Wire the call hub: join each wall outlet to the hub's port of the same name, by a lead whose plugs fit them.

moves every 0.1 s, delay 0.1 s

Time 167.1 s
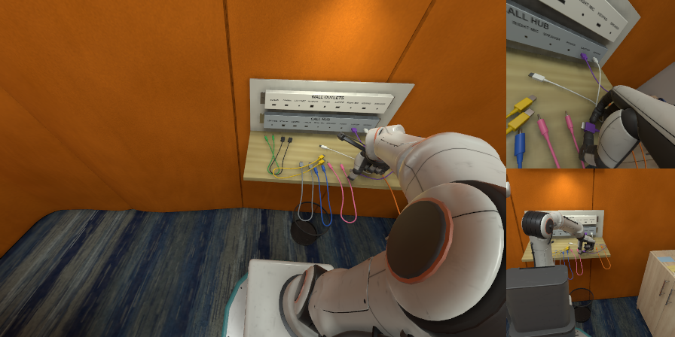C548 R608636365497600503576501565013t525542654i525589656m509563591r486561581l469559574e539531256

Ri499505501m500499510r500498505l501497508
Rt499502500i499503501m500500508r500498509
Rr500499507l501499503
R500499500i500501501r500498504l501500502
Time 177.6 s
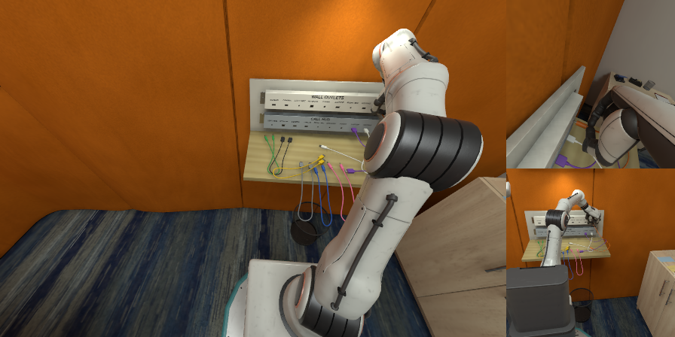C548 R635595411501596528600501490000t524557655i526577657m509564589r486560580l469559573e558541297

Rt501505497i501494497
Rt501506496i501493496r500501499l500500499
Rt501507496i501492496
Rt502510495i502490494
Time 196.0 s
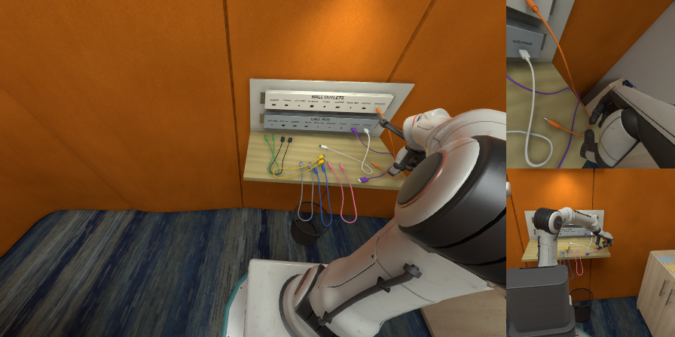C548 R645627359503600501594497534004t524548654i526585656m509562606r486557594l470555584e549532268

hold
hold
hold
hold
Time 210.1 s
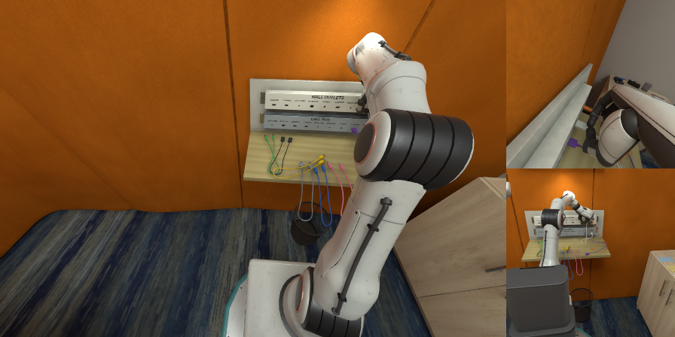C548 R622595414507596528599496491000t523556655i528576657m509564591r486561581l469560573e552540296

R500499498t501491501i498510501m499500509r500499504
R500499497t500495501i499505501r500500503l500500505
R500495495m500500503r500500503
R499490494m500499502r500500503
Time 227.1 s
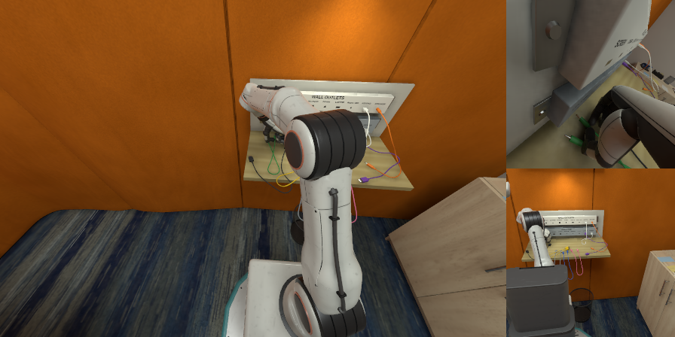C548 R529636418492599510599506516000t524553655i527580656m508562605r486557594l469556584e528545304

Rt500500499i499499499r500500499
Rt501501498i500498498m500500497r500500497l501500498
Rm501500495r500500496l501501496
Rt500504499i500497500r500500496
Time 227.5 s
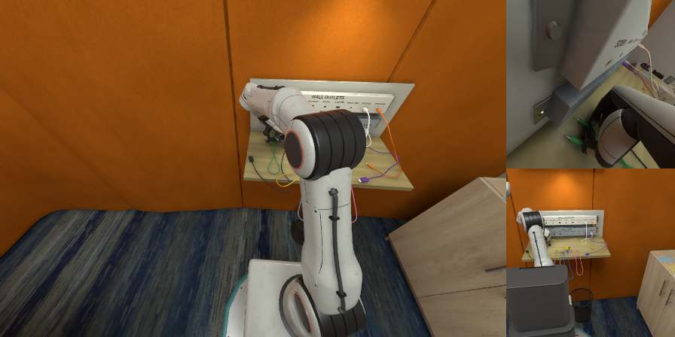C548 R529636418492599510599506516000t524554654i526578655m509562605r486557593l470556584e528545304

Rm500500496r500501497l500501497
Rr500501497
hold
Rt501503499
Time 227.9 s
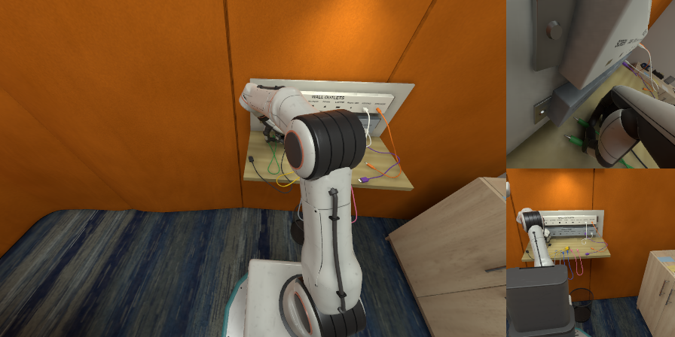C548 R529636418492599510599506516000t524555654i526577656m509562599r486558588l470557580e528545304

Rm500500499
R500497498
R500491497
R496485494500499499500
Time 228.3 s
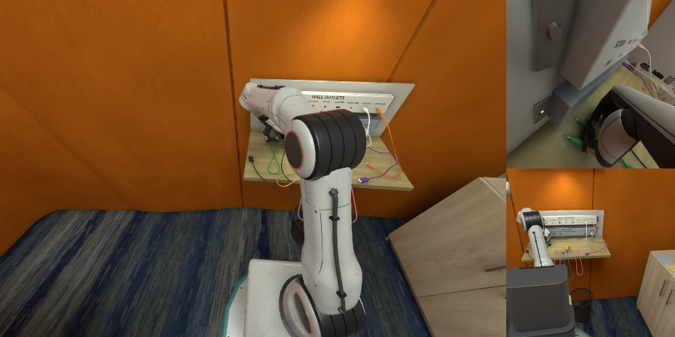C548 R528636418492599510599506516000t525556654i526577656m509563598r486558587l470557579e528545304

R488484491500498498500t500503499i500497499
R480486489500496497500t501504498i501496498m500500498r499501498l500500498
R475488488500496497500t500503499i500497499m500500496r500501496l500501497
R473492488499496496500m500500496l501501497
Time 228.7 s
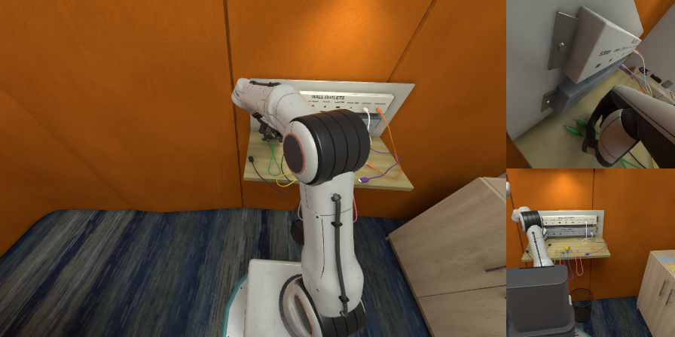C548 R522630414495599509598503520000t525556654i526576656m509563597r486558586l469557578e527543300

R473499488497498496500m500500496r500501497l501501497
R476505490497500497500t501505498i501496498m500501496r499501497l500501497
R478507492497500498500t501506497i501495497r499501497
R484506494498500498500t501507497m500501498r500502498
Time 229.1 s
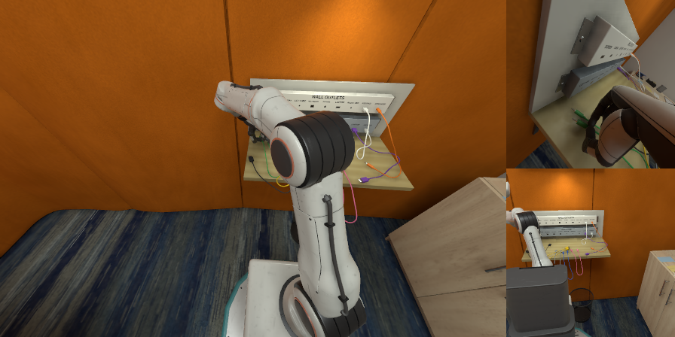C548 R511630409501600506598498522000t524556655i526576656m509563591r486559581l469559574e522544300

Rt501504498i501497498r500502498l500500499
R500500498
hold
R501499499r500500501
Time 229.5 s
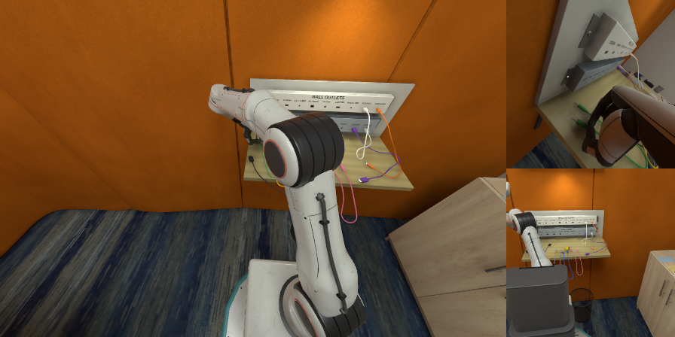C548 R508631408502600505597497522000t525556655i527576656m509564590r486561579l468559572e519545301

R501499498
R501501491
R501502484
R502503484
R502504488
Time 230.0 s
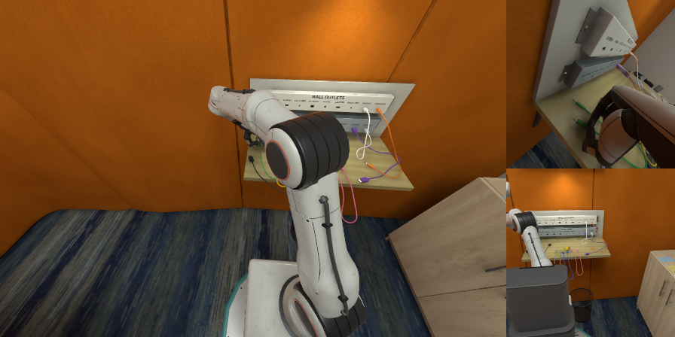C548 R508632405502600505597497522000t525556655i527576656m509564590r486561580l468559573e520544299

R501506493499500501500
R501506497t500503499i500498499
R501503499t500501500i500499500
Rt500499500i500501500
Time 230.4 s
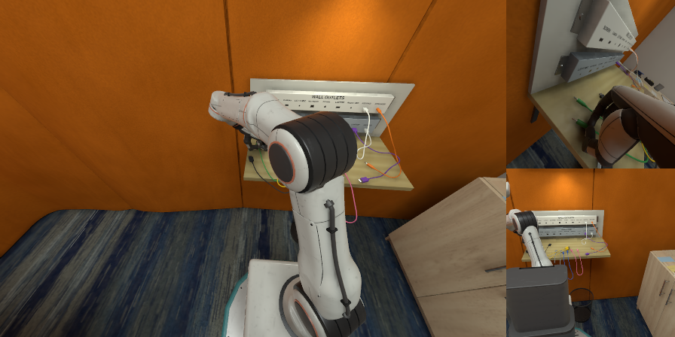C548 R508635402501600504597498522000t525556655i527576656m509564590r486561580l468559573e521543297

Rt500498500i500502500
Rt500497500i500503500
Rt500493500i499507500m500498506r500497504l500500503
Rm500499508r500498504l500499505
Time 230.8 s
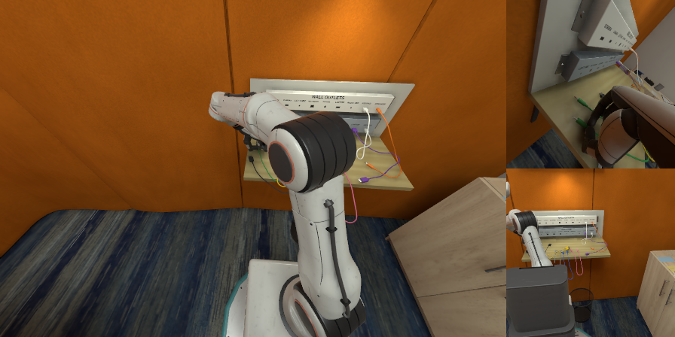C548 R508635402501600504597498522000t525554655i527578656m509564590r486561580l468559573e521543297

Ri499504500m500500509r500496506l502496506
Rm499500508r500499508l501498507
Rm500500503l500500504
Rm500500503r500501505l500501504
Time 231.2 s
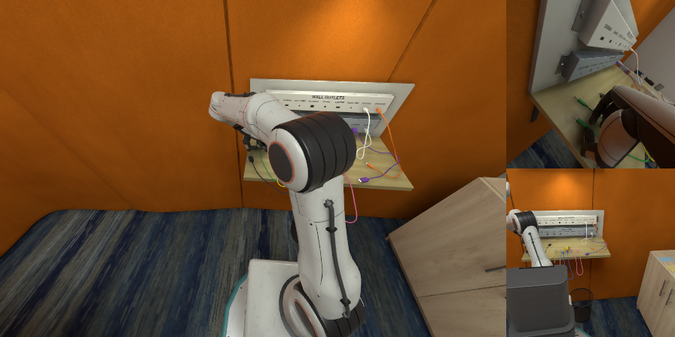C548 R508635402501600504597498522004t525549655i526585657m509562600r486557588l469556580e521543297

Rm500500503r500500503l501500502
R501498499
R501493499m500500502l501499501
R501488499
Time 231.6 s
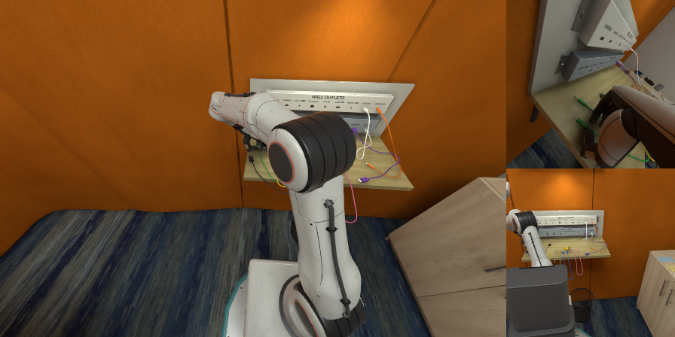C548 R508635402501600504597498522004t524548655i526585657m509562604r486557593l470556584e521543297

R501491499
hold
hold
hold
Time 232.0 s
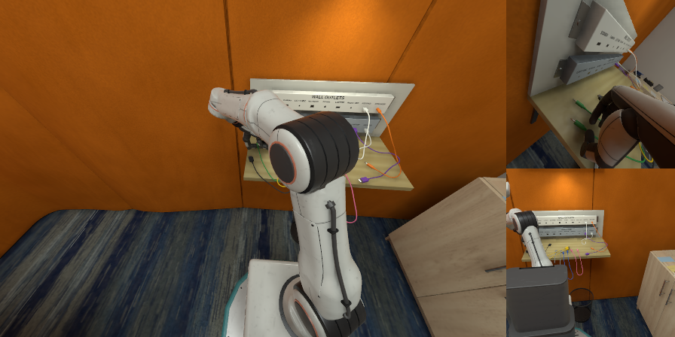C548 R508632402501600504597498522004t524548655i526585657m509562605r486557594l470556584e521542297

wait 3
R502499499
hold
hold
R502497499
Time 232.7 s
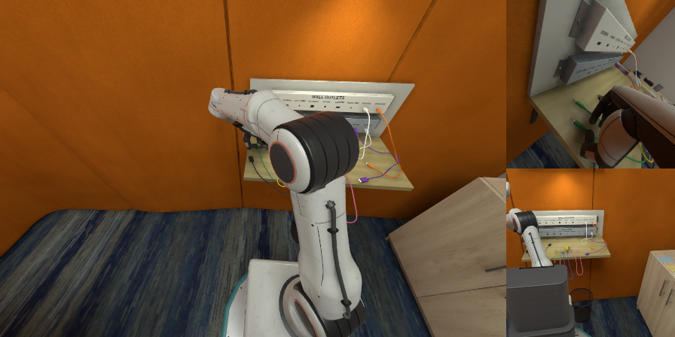C548 R508632402501600504597498522004t524548655i526585657m509562605r486557594l470556584e521542297

R505490503
R510485508
R518490515500502500500
R523499521500503499500
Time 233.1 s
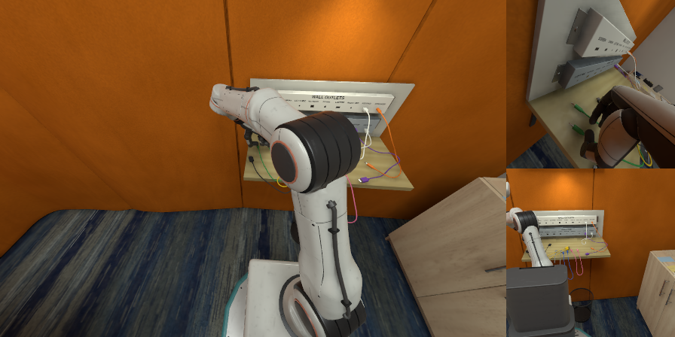C548 R510629404501600504597498522004t524548655i526585657m509562605r486557594l470556584e522542297

R523503520500503500500
R518503515500503500500
R510500508
hold
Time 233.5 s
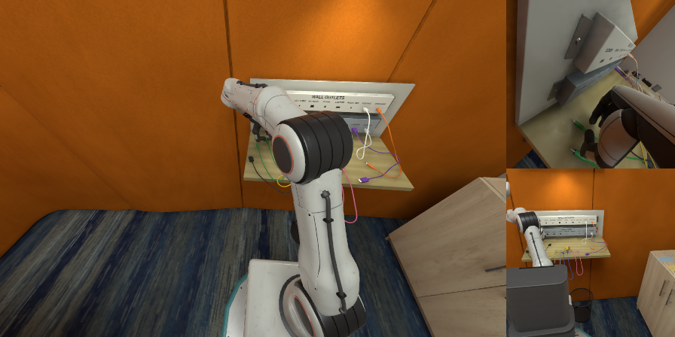C548 R519630412502600503598498518004t525548655i526585657m509562605r486557594l470556584e523546304

R501498499
hold
R501500499501501500500
R500502498501507501500
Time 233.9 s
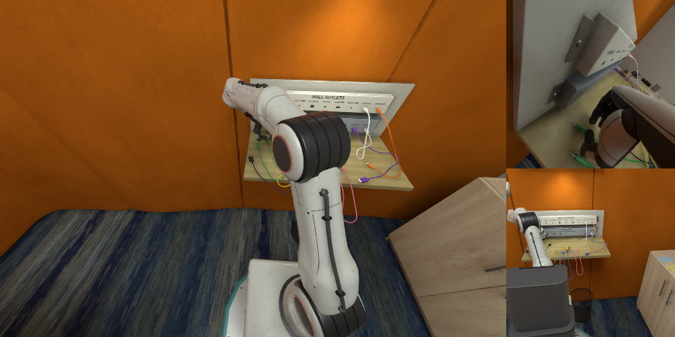C548 R520630413502600504598497517004t525548655i526585657m509562605r486557594l470556584e523546304

R500505497500513502500
R500507497500515503500
R500506497500515503500
R500506497500513503500
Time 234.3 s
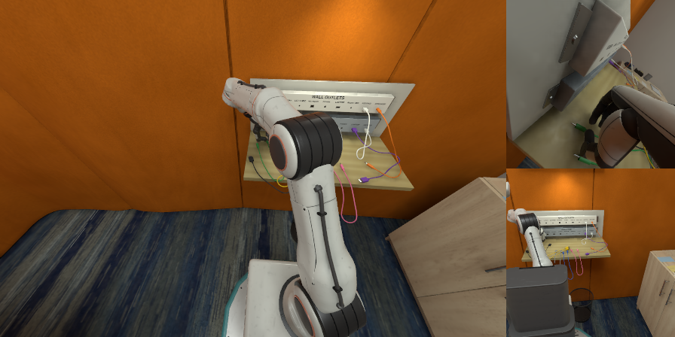C548 R519632412500600504600500501004t525548655i526585657m509562605r486557594l470556584e522549308

R500507497499509502500
R501508498499504501500
R501508499500501500500
hold
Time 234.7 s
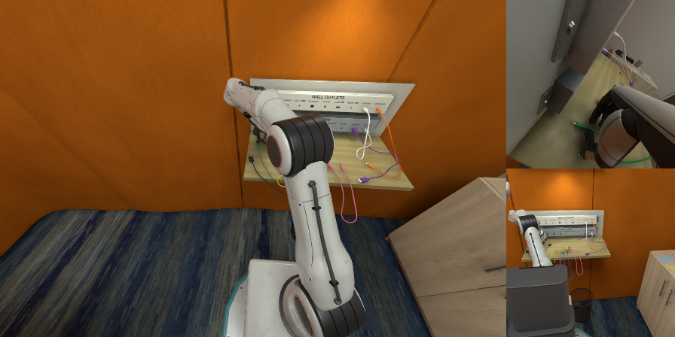C548 R519635411498600504599502487004t525548655i526585657m509562605r486557594l470556584e521552312

hold
hold
Rt499505500i500495500
R500501499500500500500
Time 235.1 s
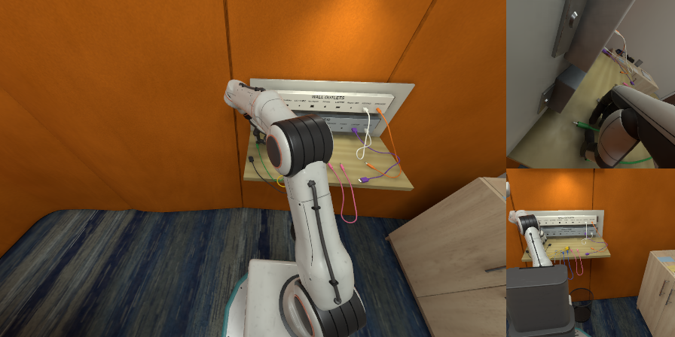C548 R519636412498600504599503487004t525549655i526585657m509562605r486557594l470556584e521552312

Ri500495500
R501500499t500503500i501495500
Rt500503500
Rt500504500i500495500
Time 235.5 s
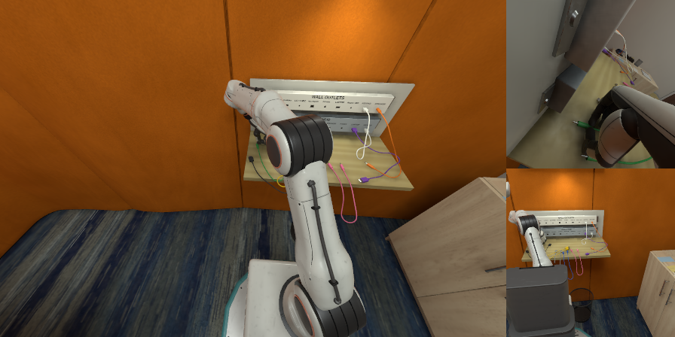C548 R519636412498600504599503487000t524553655i526580656m509562605r486557594l470556584e521552312

Rt501501499i500498499
Rt501504498i501496498m500500497r500500497l500500498
Rm500500496r500500496l500500497
Rm500500495r500500496l501500496
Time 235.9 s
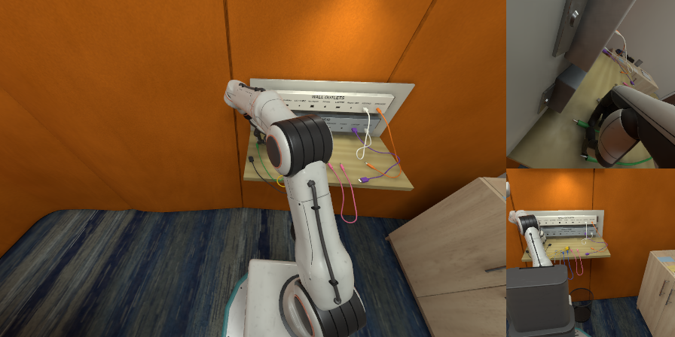C548 R519636412498600504599503487000t524555655i526577656m509562604r486557593l470556584e521552312

Rr500501497l501501497
Rm500500498r499501497l500501498
Rm500500498
hold
